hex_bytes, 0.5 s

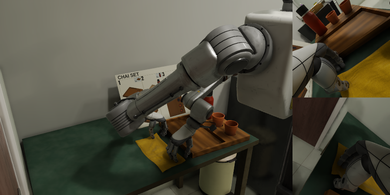R 140 706 937, -1 100 0, -91 -1 -41, 36, tips 14 24 134, 25 76 135, 6 76 135, -12 77 131. L 47 706 1121, 2 100 1, -90 2 -44, 36, tips 14 -25 134, 25 -77 136, 7 -77 135, -11 -77 131. Base. Camera 722, -1 40 91, 100 2 0

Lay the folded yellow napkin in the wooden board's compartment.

7FC84D80A800800800D1080885B7FE80179C80180078F8017FB79B7F98098548058108137FCD5580B79980380087C8007FD872809800871801800800800
